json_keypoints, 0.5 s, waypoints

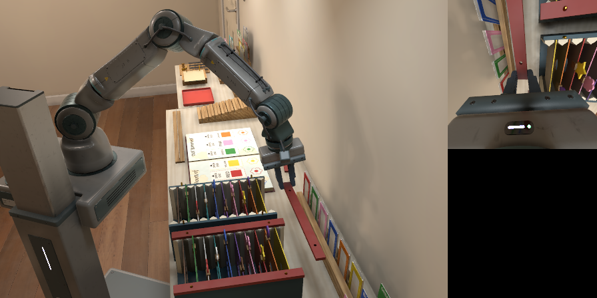R 97 -618 174, 8 -15 -99, -46 87 -16, 21. Base. Camera -811 -805 847, 79 32 -52, 34 -94 -5
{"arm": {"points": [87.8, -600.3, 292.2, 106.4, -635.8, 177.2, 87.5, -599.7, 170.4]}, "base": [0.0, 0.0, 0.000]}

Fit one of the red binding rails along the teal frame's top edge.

{"arm": {"points": [39.2, -553.4, 312.3, 57.9, -574.1, 195.1, 43.9, -560.2, 192.1]}, "base": [0.2, 0.0, 0.000]}
